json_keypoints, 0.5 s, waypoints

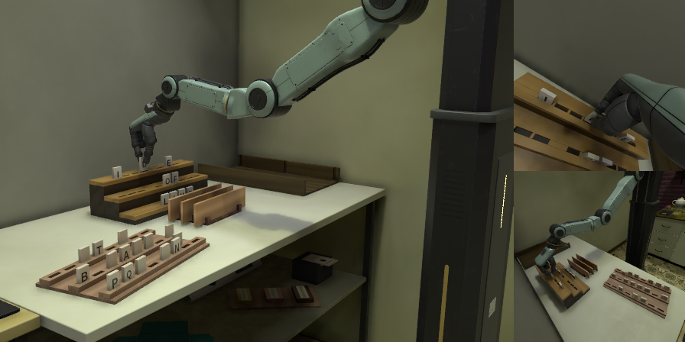R 885 7 152, 4 0 -100, 100 -2 4, 0, tips 19 44 148, 22 66 151, 8 54 78, -13 50 70. Base. Camera -456 1198 477, 59 -78 -20, -80 -60 1
{"arm": {"points": [880.7, 7.0, 271.8, 875.0, 6.7, 151.5, 894.9, 6.3, 152.2], "thumb": [19.4, 43.7, 148.3], "index": [21.8, 66.2, 150.6], "middle": [7.9, 53.7, 78.2], "ring": [-13.4, 50.5, 69.6]}, "base": [0.0, 0.0, 0.000]}

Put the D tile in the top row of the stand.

{"arm": {"points": [881.3, 6.9, 265.0, 875.0, 6.5, 144.7, 895.0, 6.2, 145.3], "thumb": [21.0, 50.0, 146.5], "index": [22.8, 59.2, 148.5], "middle": [7.9, 53.7, 78.0], "ring": [-13.4, 50.5, 69.5]}}
